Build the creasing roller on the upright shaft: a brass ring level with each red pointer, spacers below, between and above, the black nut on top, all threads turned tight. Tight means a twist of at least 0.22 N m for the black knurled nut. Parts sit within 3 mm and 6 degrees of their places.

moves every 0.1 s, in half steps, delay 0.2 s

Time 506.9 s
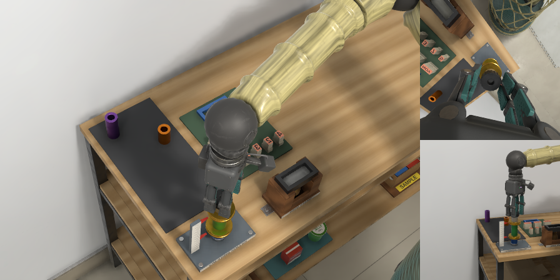C554 R516755399500600500468500405046e607689475

R501500498500500500460
R499500496500500500460
R499502498500502500490
R499502498500506500490
R499502498502540501490
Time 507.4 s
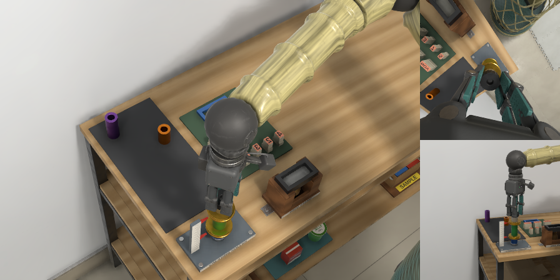C554 R516755398500600499468499405035e607689475

R501502498502582501500
R501502498501602498500
R500502500501606498500e503488497
R501502498502606499500
R501502498502606499500
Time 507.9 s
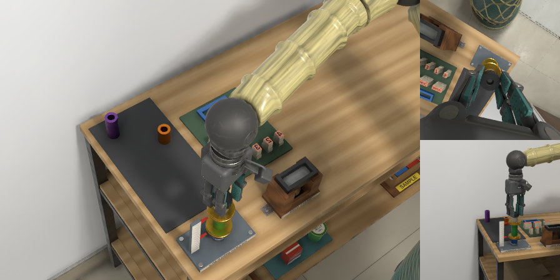C554 R516755398500600499414499449035e609682473

R501502498502608499500
R500502500502606499500e499486491
R500502500501606498500
R500502500501608498500
R500502500503608497500
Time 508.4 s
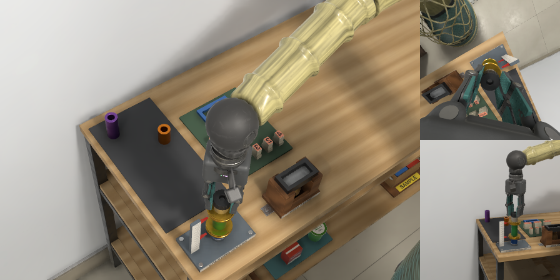C554 R516755398499600499407499536035e611670468

R500504500501606496500
R500504500501606498500
R500504500501606498500
R500504500501606498500
R500504500501606496500
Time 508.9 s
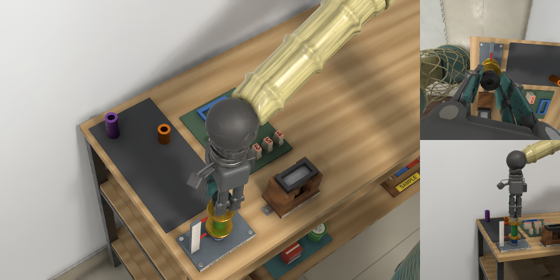C554 R516755398499600499481500598035e612655459

R500504500501608496500
R500504500502608499500
R500504500502608499500
R500504500502606499500
R500504500502606499500
